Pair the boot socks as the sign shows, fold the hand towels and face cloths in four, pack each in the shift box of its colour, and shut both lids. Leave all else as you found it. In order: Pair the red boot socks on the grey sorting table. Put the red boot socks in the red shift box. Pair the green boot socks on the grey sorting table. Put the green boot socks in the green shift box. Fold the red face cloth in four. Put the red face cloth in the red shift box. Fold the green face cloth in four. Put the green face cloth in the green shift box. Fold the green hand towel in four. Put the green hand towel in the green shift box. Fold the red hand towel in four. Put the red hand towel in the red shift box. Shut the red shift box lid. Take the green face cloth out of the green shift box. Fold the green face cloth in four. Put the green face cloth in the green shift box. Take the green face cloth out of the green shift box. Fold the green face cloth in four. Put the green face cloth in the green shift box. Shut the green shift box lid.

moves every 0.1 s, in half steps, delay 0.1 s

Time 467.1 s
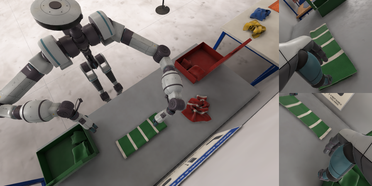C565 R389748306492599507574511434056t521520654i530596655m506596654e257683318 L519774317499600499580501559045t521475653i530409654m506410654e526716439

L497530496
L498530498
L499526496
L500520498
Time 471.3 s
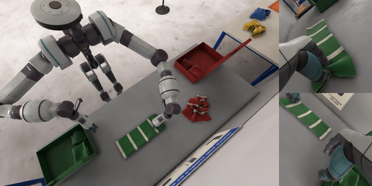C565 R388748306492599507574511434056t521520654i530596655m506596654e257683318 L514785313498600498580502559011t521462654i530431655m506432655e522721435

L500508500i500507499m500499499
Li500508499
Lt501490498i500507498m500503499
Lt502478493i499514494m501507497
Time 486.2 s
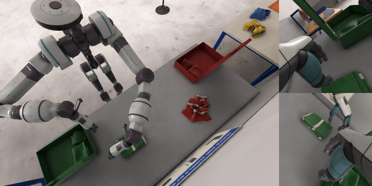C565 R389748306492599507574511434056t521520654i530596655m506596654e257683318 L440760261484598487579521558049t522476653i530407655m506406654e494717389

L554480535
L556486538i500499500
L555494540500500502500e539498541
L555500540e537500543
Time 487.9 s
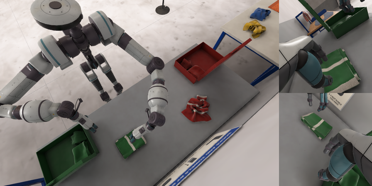C565 R389748306492599507574511434056t521520654i530596655m506596654e257683318 L474761285481597486578524557050t521477653i530407655m506407654e513721415

L513526508497500504500
L513530508497500504500
L513534508497500504500e498514514
L511534508497500504500
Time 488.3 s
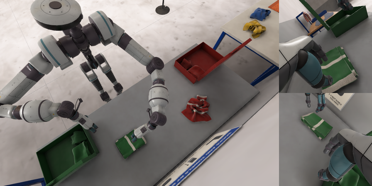C565 R389748306492599507574511434056t521520654i530596655m506596654e257683318 L477767286478596484578527557050t521477653i530407655m506407654e513725418

L509534507497500504500
L503538504497500504500
L502536502497500504500
L502536500
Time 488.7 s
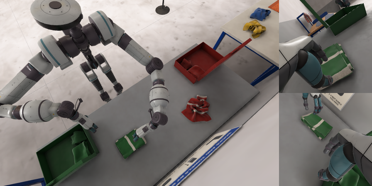C565 R389748306492599507574511434056t521520654i530596655m506596654e257683318 L478775288475595482577531556050t521477653i530407655m506407654e511729420

L500534500
L500528500
L500520500
L500514500
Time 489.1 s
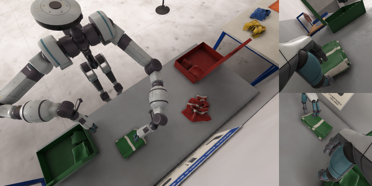C565 R389748306492599507574511434056t521520654i530596655m506596654e257683318 L478781288475595482577531556050t521477653i530407655m506407654e509732420

L498508500
hold
hold
hold
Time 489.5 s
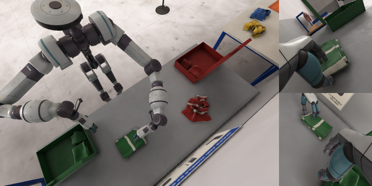C565 R389748306492599507574511434056t521520654i530596655m506596654e257683318 L478782288475595482577531556050t521477653i530407655m506407654e508732420

hold
L500502500
hold
L500504498
hold
L498502500
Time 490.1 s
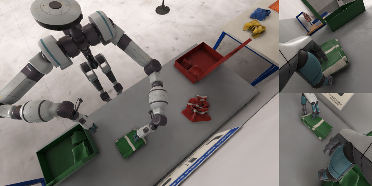C565 R389748306492599507574511434056t521520654i530596655m506596654e257683318 L478783287475595482577531556050t521477653i530407655m506407654e508732419

L498504500
hold
hold
hold
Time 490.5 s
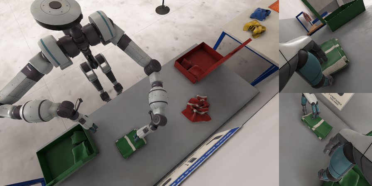C565 R389748306492599507574511434056t521520654i530596655m506596654e257683318 L478783287475595482577530556050t521477653i530407655m506407654e508733419

L498502498t500497500i500503500m500503500
Lt500496500i500505500m500504500
L496502497t500496500m500504500
L496502497t500496500i500505500m500504500
L494502497t500497500i500505500m500504500
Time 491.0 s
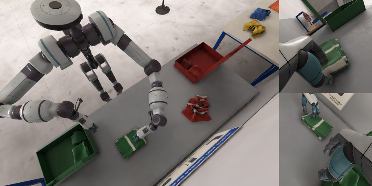C565 R389748306492599507574511434056t521520654i530596655m506596654e257683318 L477783287475595482577530556041t522473653i529412655m506411654e508733419

L494502497t500497500i500505500m500504500
L497502496t500497500i500505500m500504500
L497502496t500496500i500505500m500504500
Li500505500m500504500
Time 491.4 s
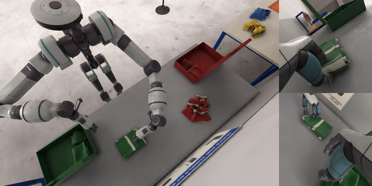C565 R389748306492599507574511434056t521520654i530596655m506596654e257683318 L476784286475595482577531556033t522470653i529418655m506416654e507733418

L496502497t500496500i500505500m500504500
L496502497t500496500i500506500m500504500
L496502497t500496500i500506500m500504500
L496502497t500495500i500506500m500504500
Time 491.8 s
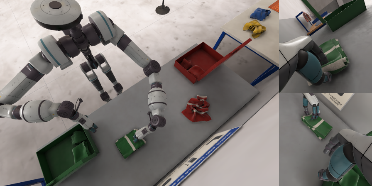C565 R389748306492599507574511434056t521520654i530596655m506596654e257683318 L475784286475595482577531556024t522466653i529423655m506420654e507733418

L497502496i500507499m500504500
L495502495t500494500i500508499m499505500
Lt500494499i500508499
L496502497t500493500m500505500
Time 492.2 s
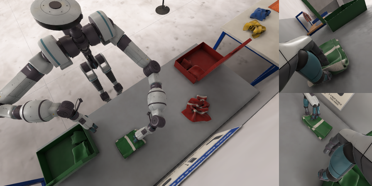C565 R389748306492599507574511434056t521520654i530596655m506596654e257683318 L475784285475595482577531556018t522464654i529429655m506425655e506733417

Lt500498499i500507499m500505500
Li500502499m500505500
L498504500m500506499
Lm500507499
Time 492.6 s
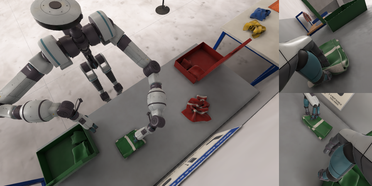C565 R389748306492599507574511434056t521520654i530596655m506596654e257683318 L474784285475595482577531556016t521465654i530430655m505428655e506733417

Lm500507499
Lt500492499i500504499m500503499
Lt502479495i500512496m501506496
Lt503468489i500519492m501510494
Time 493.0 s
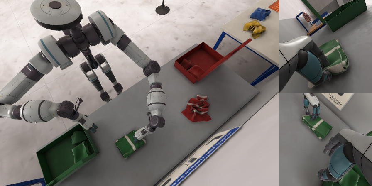C565 R389748306492599507574511434056t521520654i530596655m506596654e257683318 L474784285475595482577531556010t522462653i530432654m506431655e506733417

Lt503466488i499521491m501512494
hold
hold
Li501521491m501511495
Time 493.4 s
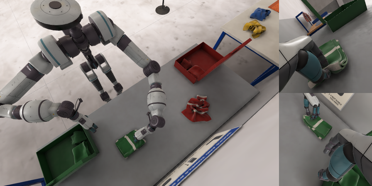C565 R389748306492599507574511434056t521520654i530596655m506596654e257683318 L474784285475595482577531556005t520458653i527433654m505432654e506733417

Lt504470488
Lm501511495
Lm501511495
hold
Lt505469488i504522491
Lm501511495
L498494498500498498500
L497480496503498496500m501512495
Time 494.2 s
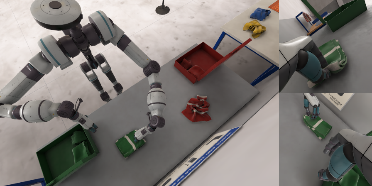C565 R389748306492599507574511434056t521520654i530596655m506596654e257683318 L474784285475595482577531556005t520459653i525433654m506433654e506733417

L493464493505500493500t505468488i504522491
L491452493507500491500
L489448492505500493500
L489448492505500495500t505466487i503522490m501511494
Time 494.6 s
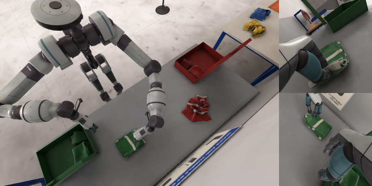C565 R389748306492599507574511434056t521520654i530596655m506596654e257683318 L473775283480597485578525558004t520459653i526434654m506435654e509727414

L487448492505500495500
L487446492505500495500i502523490e512464483
L487448492503500494500e512464483
L489448492503500496500e508466483
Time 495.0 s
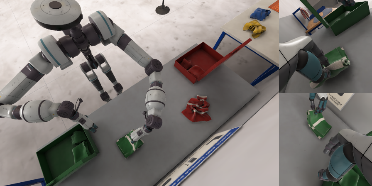C565 R389748306492599507574511434056t521520654i530596655m506596654e257683318 L470764282484598488579520558004t522459653i530435655m505435654e511721411

L489448494504500497500m501511495
L488448496505500495500
L492448497505500495500
L496446499503500496500m501511494
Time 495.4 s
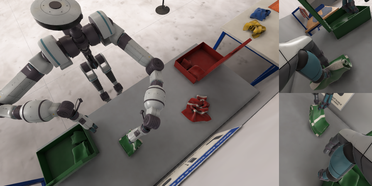C565 R389748306492599507574511434056t521520654i530596655m506596654e257683318 L468753281488599491579515559004t521460654i529435655m505436654e512714408

L496444501503500496500
L498446502503498496500
L498446502503498496500t504464486
L497448504504498497500e511466493
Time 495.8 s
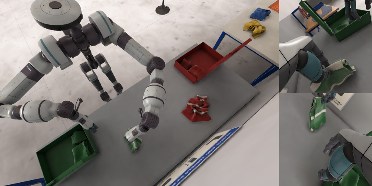C565 R389748306492599507574511434056t521520654i530596655m506596654e257683318 L468742281491599493579512560004t521460654i529435655m504436654e514708406

L496446503504498497500i500523490e511462493
L497448504503498496500
L497450504502498498500i500523490
L497456504502498498500m502511495
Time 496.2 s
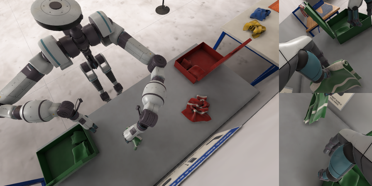C565 R389748306492599507574511434056t521520654i530596655m506596654e257683318 L467730282493600494578509561004t521460654i528436655m504437654e515701405

L497468504
L498478502500500498500
L500488500t504463486
Li499523490
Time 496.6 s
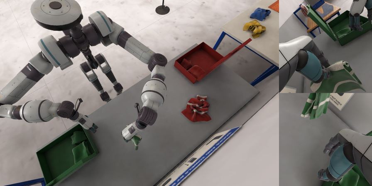C565 R389748306492599507574511434056t521520654i530596655m506596654e257683318 L466724283494600495578508562004t521461654i529436655m504437654e516698404

Lm503511495
Lt504462486
hold
Lt503461485m500512494
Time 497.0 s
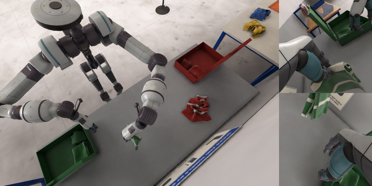C565 R389748306492599507574511434056t521520654i530596655m506596654e257683318 L466724283494600495578508562004t522461655i531437655m507437655e516698404

hold
Lt503461485
hold
Li497523490
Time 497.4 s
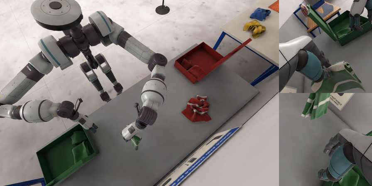C565 R389748306492599507574511434056t521520654i530596655m506596654e257683318 L466724283494600495578508562003t522461655i531437655m505438655e516698404

hold
Lt503460485m502512494
hold
hold
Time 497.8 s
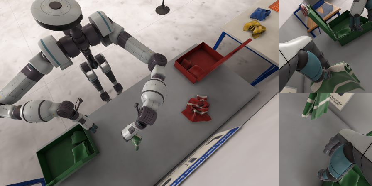C565 R389748306492599507574511434056t521520654i530596655m506596654e257683318 L466724283494600495578508562003t521462655i529438655m507438655e516698404

L501494506502492498500
L504488515502484498500
L507482521500478498500
L511480526502474498500
